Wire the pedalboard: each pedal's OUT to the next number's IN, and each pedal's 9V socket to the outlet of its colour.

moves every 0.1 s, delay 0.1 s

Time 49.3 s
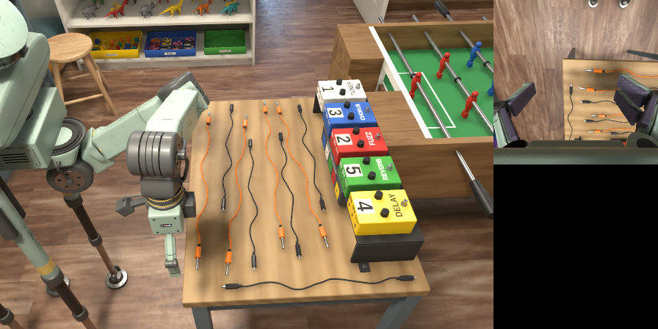C547 R466671359500600500492500600120e463647441

hold
R500498500
R500493500e500493500
R500486500e500485500
R500479500e500479500
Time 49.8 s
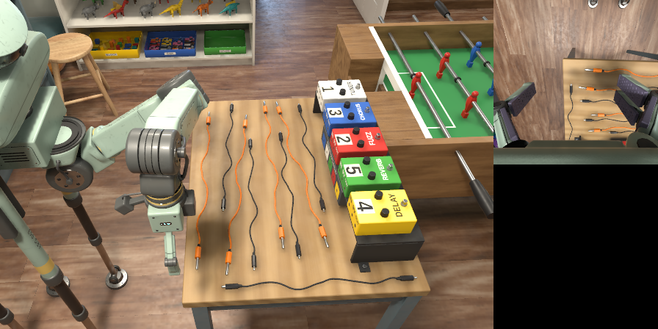C547 R466668359500600500492500600120e463644441

R500474500e499477499
R500474500e499477499
R500478500e500479500
R500479500e500479500
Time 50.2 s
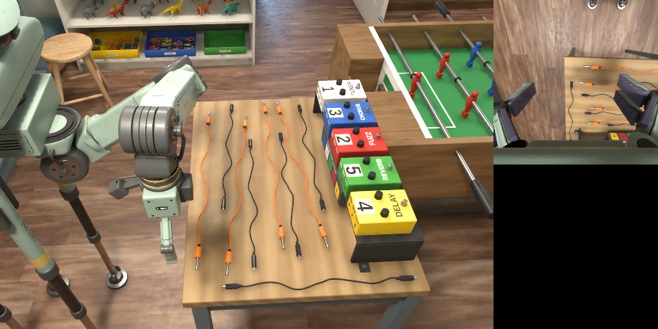C547 R466657359500600500492500600120e463634441

R500479500e500479500
R500480500e500479500
R500481500e500480500
R500480500e500480500
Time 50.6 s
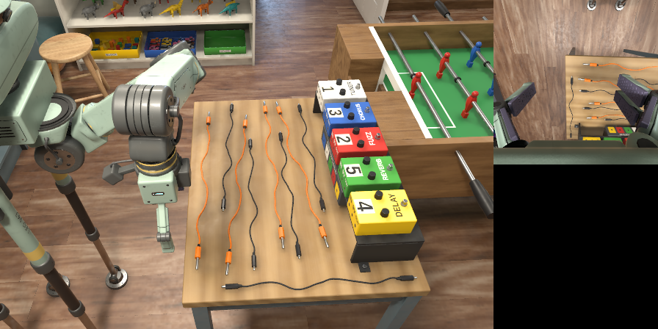C547 R466647359500600500492500600120e463625441

R500481500e500481500
R500481500e500481500
R500483500e501482501
R500487500e502483502
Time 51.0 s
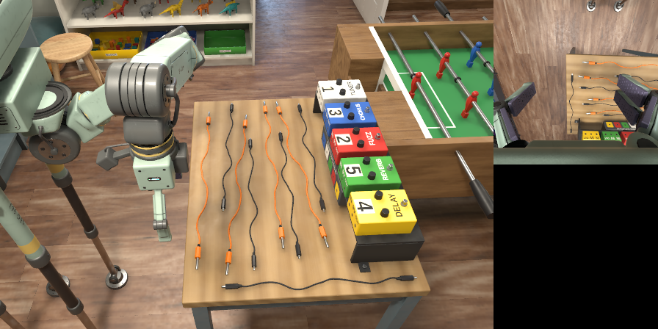C547 R466639359500600500492500600120e463617441

R500494500
hold
hold
R500499500
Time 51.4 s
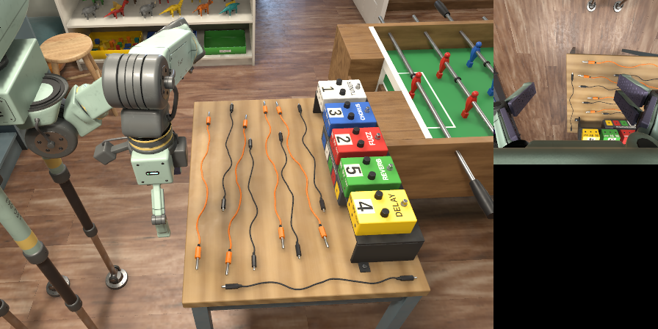C547 R466639359500600500492500600120e464615441

hold
hold
B508500500
B521500500
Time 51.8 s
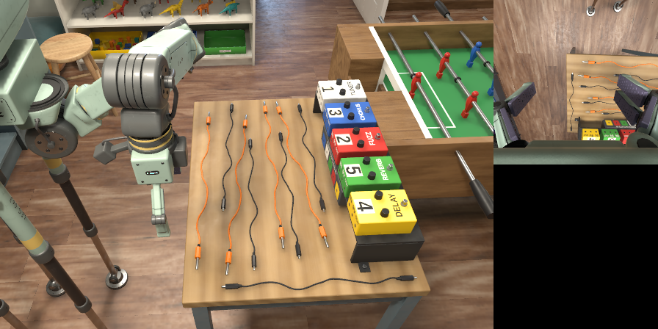C547 R467638359500600500492500600120e464614441

B529499500
B525499500
B512500500
hold
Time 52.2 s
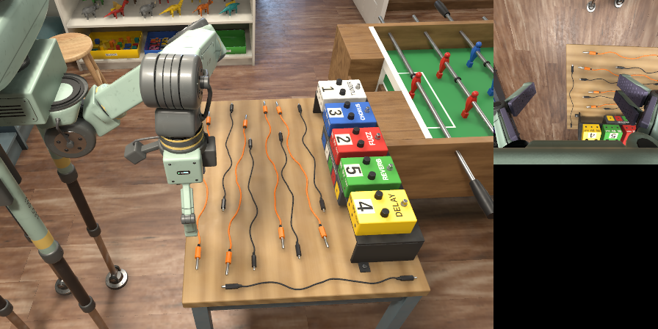C547 R477639360500600500492500600120e474615442

hold
hold
hold
hold
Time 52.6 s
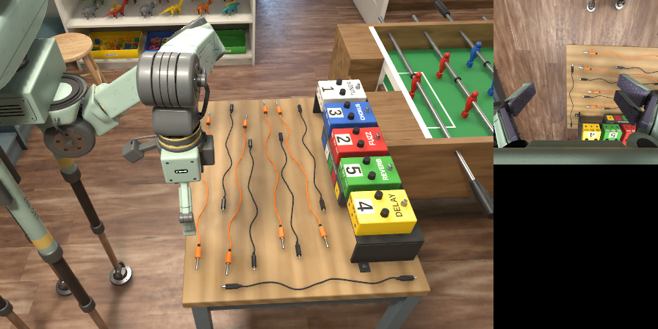C547 R476638360500600500492500600120e474614442

hold
hold
R498502498499500501500
R494503496498499503500
R490505494496498506500e501503504
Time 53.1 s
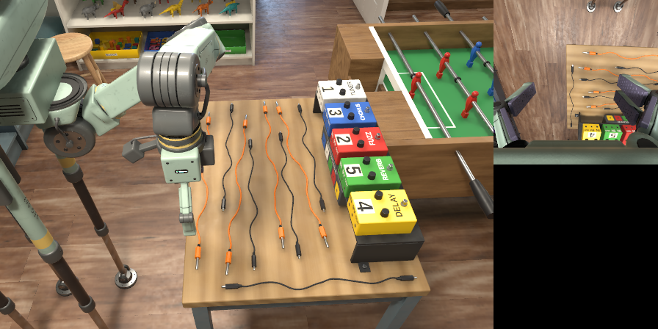C547 R476639359499600499491501600120e474615442

R486507492495497508500e501503506
R483507491494497510500e502506507
R478507488492496513500e504508507
R474506486491494516500e504510509
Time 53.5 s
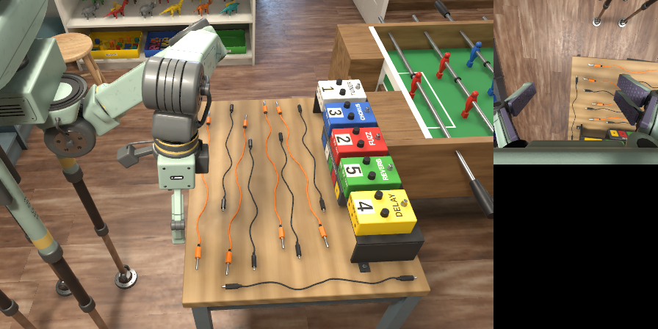C547 R469642356486599491486507599120e475617445

R470504485491492519500e504511510
R466500485491491523500e504513512
R464495484491489526500e505515513
R463488484491487529500e505517515
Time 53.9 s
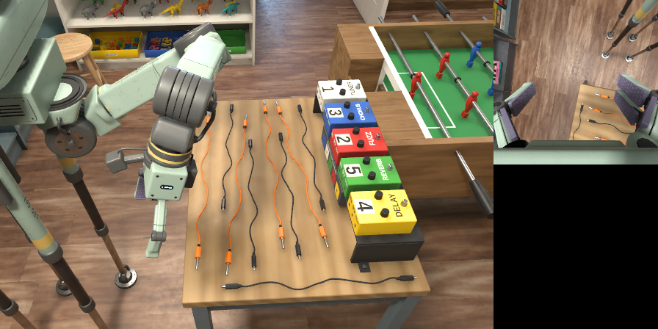C547 R453643348457586473468514594120e477622449

R462481484492485533500e504517516
R465474484494484537500e504519517
R470467485496482540500e504522518
R478461486499481543500e503523519
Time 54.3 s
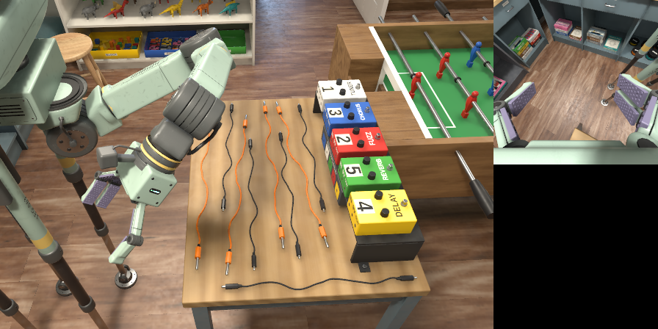C547 R438632341430552452442498582120e478629456

R487456488501481547500e502524519
R500454489504481549500e501524520
R512455490507481553500e500526521
R524461491509481555500e499528520
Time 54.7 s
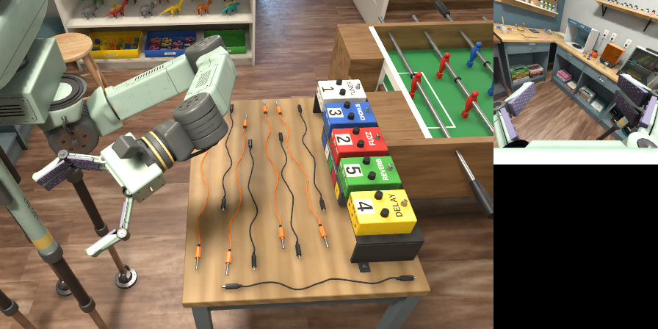C547 R436615337425509434438455565120e478638464

R536470493512482557500e497528522
R546481495514484560500e496529521
R551497496516486560500e495529521
R552514498518487560500e493528521
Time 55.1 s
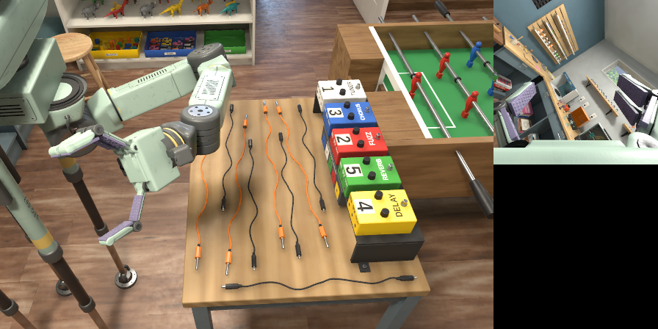C547 R452604334455470416485409540120e476649473

R551531500520488562500
R545545503521490561500
R540553505522491560500
R537553506521490557500e494516510
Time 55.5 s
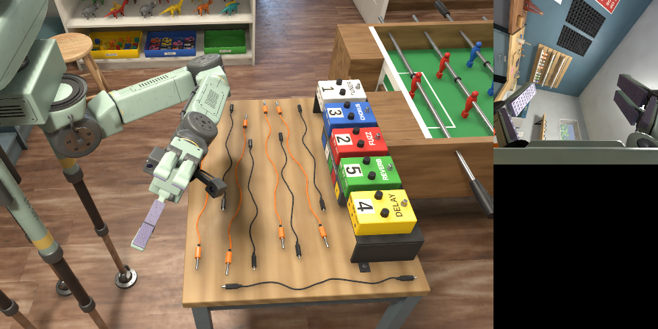C547 R475622334501481402571431514120e473660481

R536549508521489556500e499511504
R535543510520488555500e501504498
R531537514519487552500e502498498
R525533520518486549500
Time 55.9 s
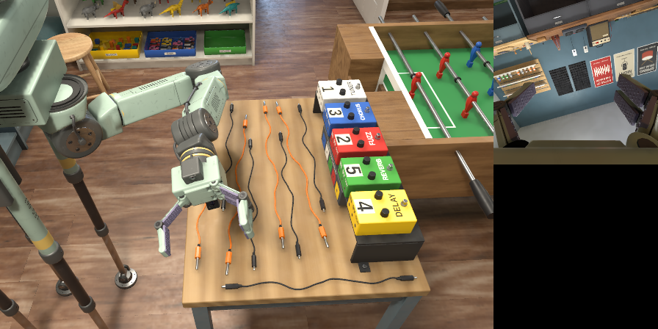C547 R488639338518515403598492517120e472663481

R521531529519485542500e499489502
R522529541521483535500
R525528556522480527500e487479518
R528526571524477520500e480474525
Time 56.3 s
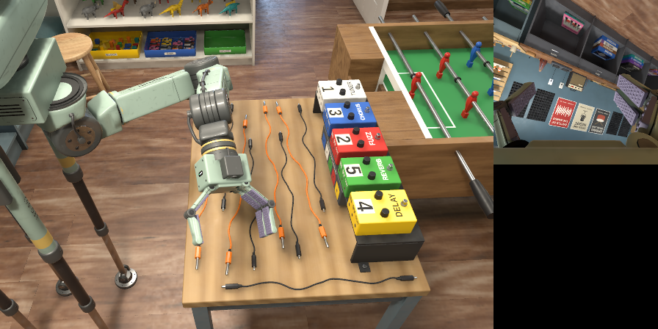C547 R498653353520552417580540544120e469657486

R527523580524476515500
R523518584524476513500
R516513585523476512500
R509508582521477511500
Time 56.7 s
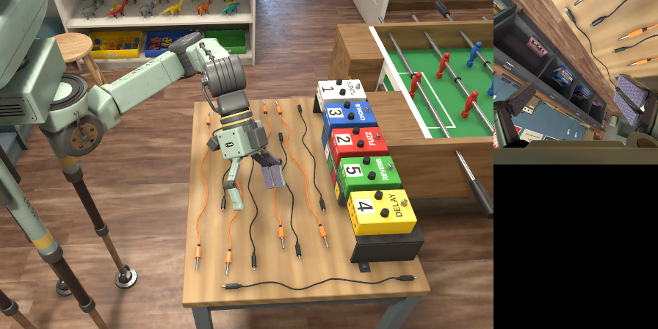C547 R508662392528583453544532584120e458646497

R502504577519479510500
R497501568517481509500e473473513
R493499559515483508500
R492497551513485507500
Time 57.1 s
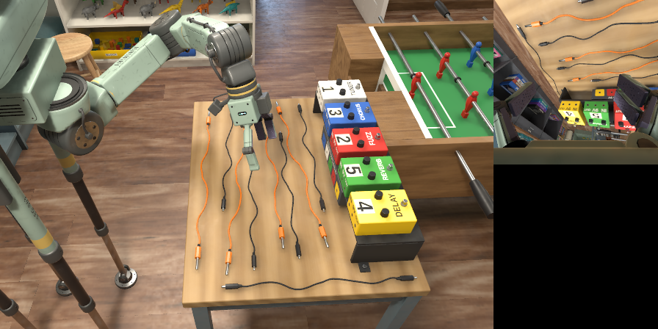C547 R508663418526594479517517597120e446636503

R491496544511488506500
R492496534509490505500
R493496525507492504500
R495498517505495503500
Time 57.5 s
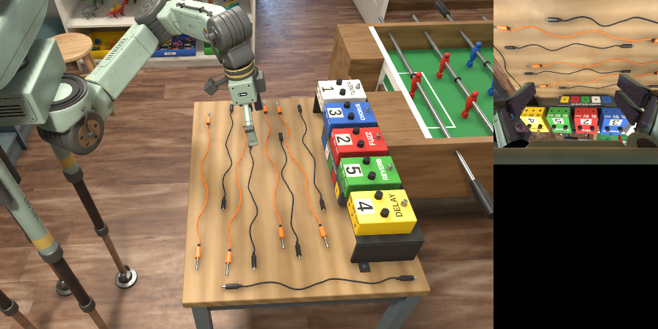C547 R503661437519598498497503600120e440631506

R498499510503498501500
hold
hold
R501502501500499500460
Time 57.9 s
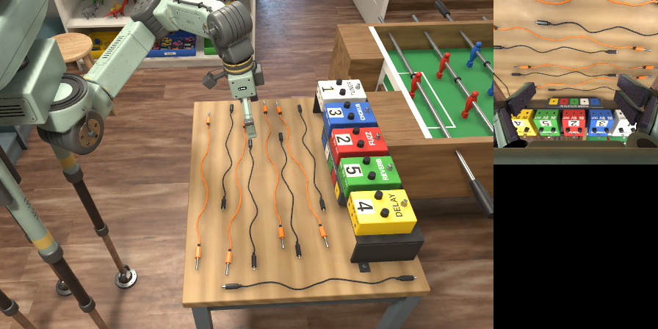C547 R502661439518598501495500600120e439630506

R507509511500494501460
R514517521500487501460
R517520525500479502500
R518521526500471502500e498499501
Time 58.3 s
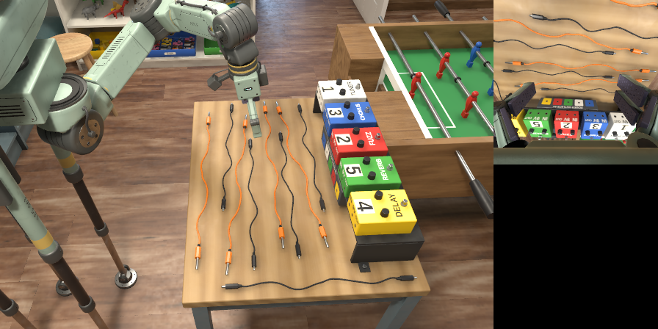C547 R506666445516599503481500598118e438632507

R517521526499468502460e499498500
R516520526499467502460
R517520525499467501460
R517520525499468501460
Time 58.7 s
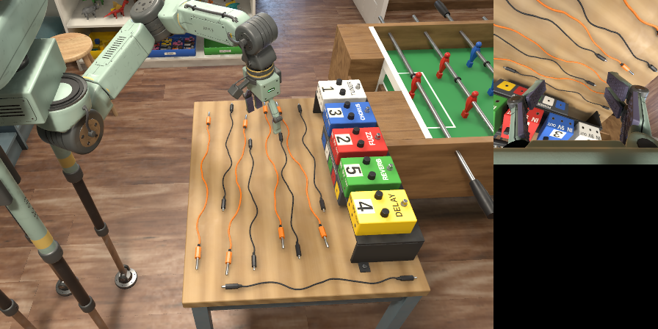C547 R514675456509599507438500578086e439633507

R516520525499468501460e504503499
R516520525498468501460e504503499
R516521524498468501465e505506499
R515523522498468501500e506509499
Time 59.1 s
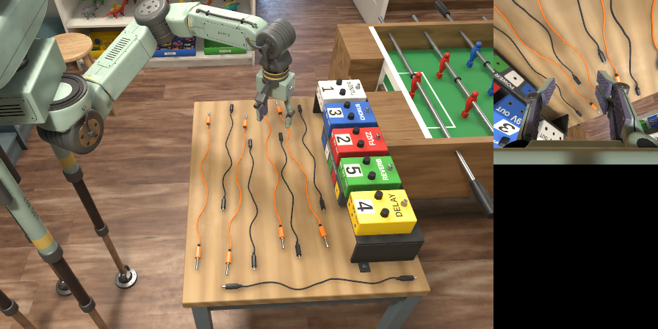C547 R521683467503600508409500541059e441635506

R513527519498468500500e504511501
R510529514498471499500e504513502
R505530509499481499500e502514503
R501527503500494500500e501513503
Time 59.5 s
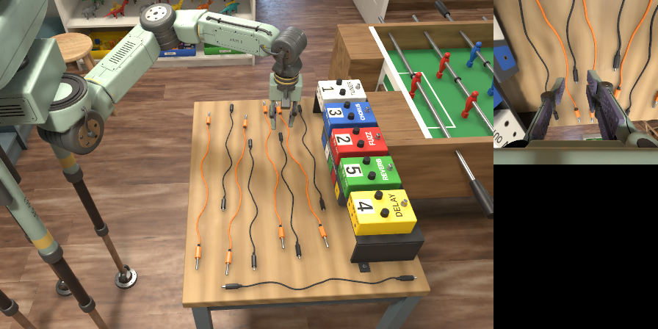C547 R526695475500600505400500497036e443640507

R500516500e500507502
hold
hold
hold
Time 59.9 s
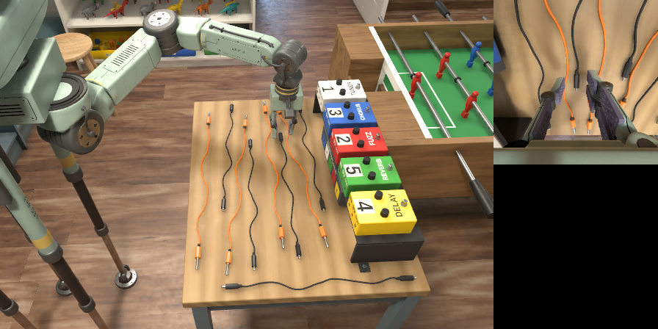C547 R526701475499600505400500495036e443642507

R499502506500501500481
R497505512
R497509514500501500500
R499510512
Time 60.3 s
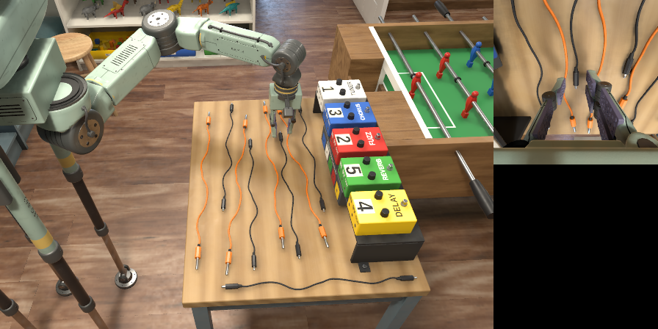C547 R525703478500600505400500496027e441644509

R500510508
R500509505
R500508502
R500507500
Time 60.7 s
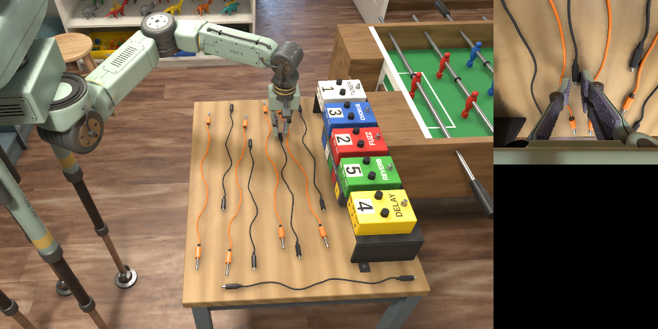C547 R525707481500600505400500496017e441646510

R500504494
R500502488
R500501484e504498497
R500501484e505496496
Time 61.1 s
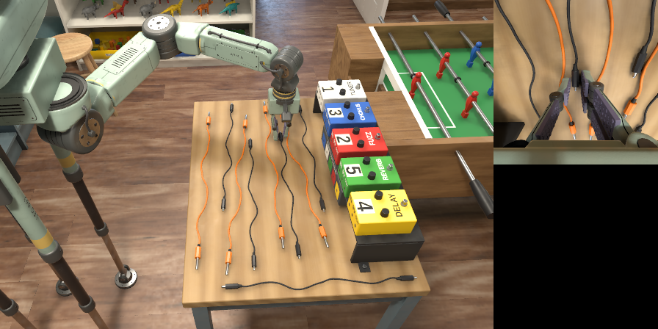C547 R525708478500600505400500496017e442646509

R501501490
R501500496
hold
R500501500500500500483
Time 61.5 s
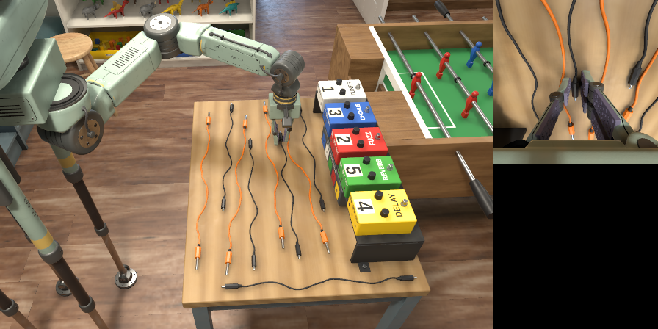C547 R525708474500600505400500496017e443646508

hold
hold
hold
hold
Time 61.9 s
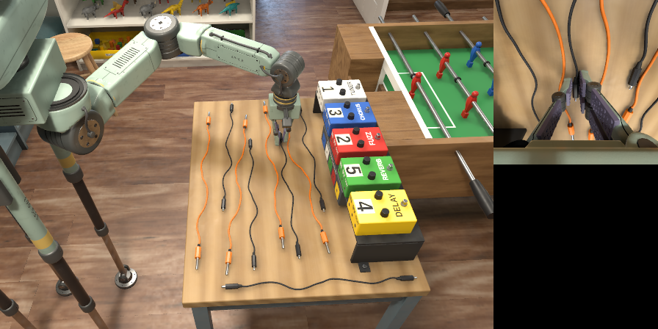C547 R525709474500600506400500496011e443646508

hold
hold
hold
R500484500500503500500
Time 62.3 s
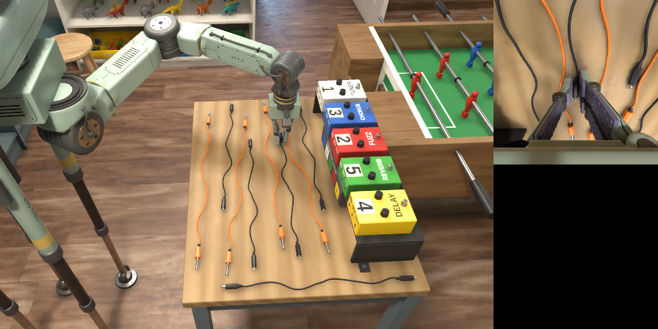C547 R525709474500600505400500496011e443646508

R500470500500507500500
R500471500500517500500
R501481499500527500500e499493499
R503485498500531500500e500495499
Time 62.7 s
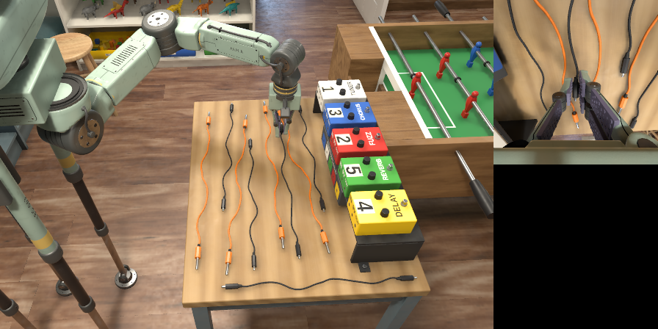C547 R525698474501600505401500514011e442642508

R504486497500532500500e502497498
R506487496500532500500e504498497
R508489496500532500500e506499496
R509491494500531500500e507501496
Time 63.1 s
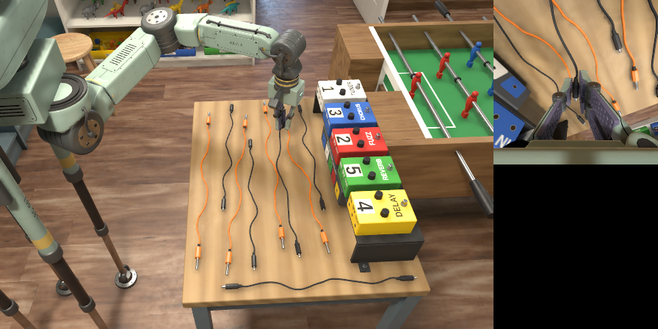C547 R528692473503600504419500558011e444641507

R510493493500532500500e509502495
R512495492500532500500e510503494
R513497492500533500500e511504493
R512499492500532500500e511504493
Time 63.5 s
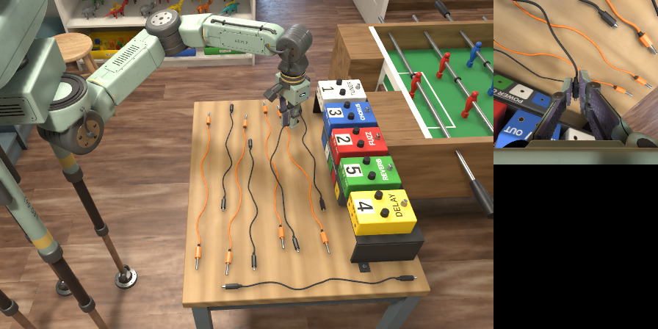C547 R533690470505600502460500592011e448642504

R514501491500531499500e513505492
R521507487500522499500e519506487
R527514484500513500500
R522521488
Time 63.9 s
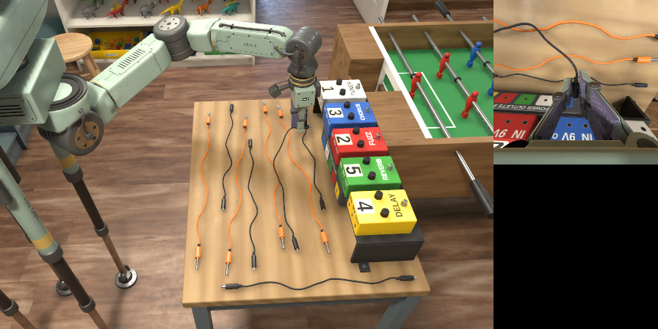C547 R542692464505600500494500600011e456645498

R512523496
R504516500500500499500
hold
hold
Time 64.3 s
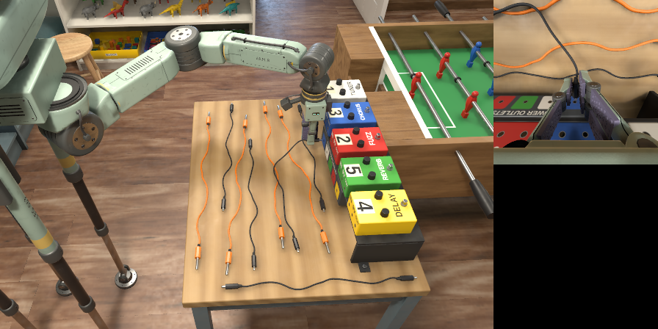C547 R545699463505600500495500600011e458649497

hold
R502500499
R504500498
R506501499
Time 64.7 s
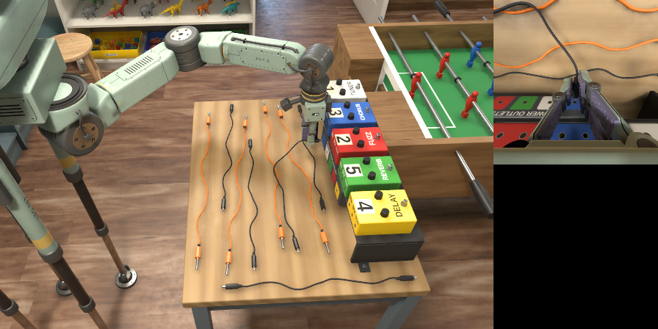C547 R546699463505600500495500600011e459649496

R507501500
R508500501500500499500
R510500501500500498500
R511500500500500497500
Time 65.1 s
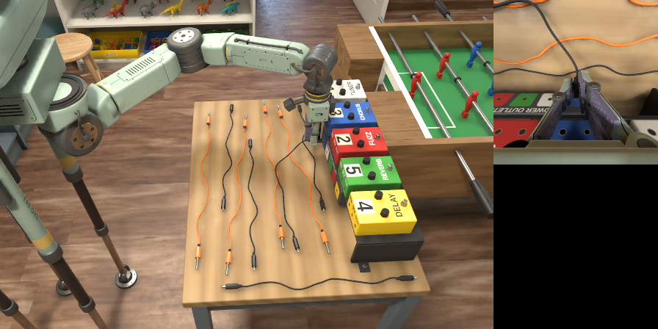C547 R547699463505600500495500600011e461649495

R513500500500500495500
R510500500
R509500500500500496500
hold
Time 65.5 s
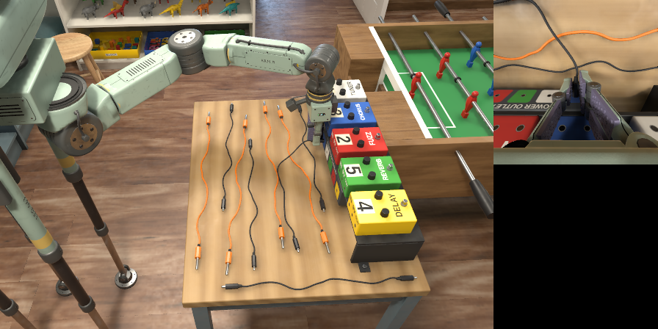C547 R549699463506600500495500600011e461649494

hold
R503500500500500499500e499496500
R500500500500500500500
R499500500
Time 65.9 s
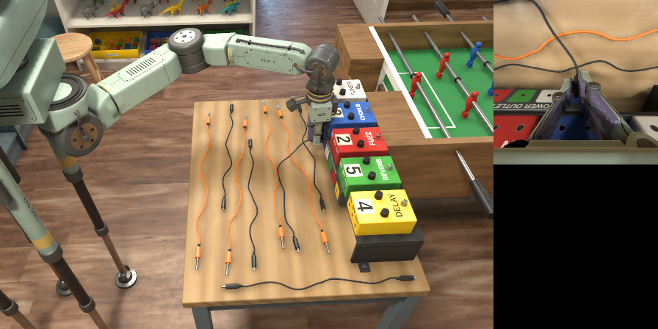C547 R549699463506600500494500600011e461648494

hold
hold
R499500500500500501500
R499500500500500501510
R499500500500500501506
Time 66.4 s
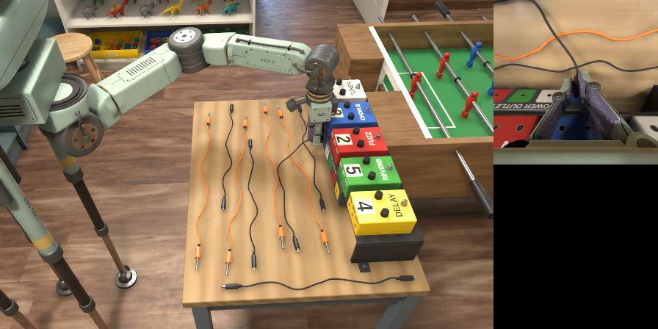C547 R549699463506600500494500600011e461648494

hold
hold
R499497500
R490484500
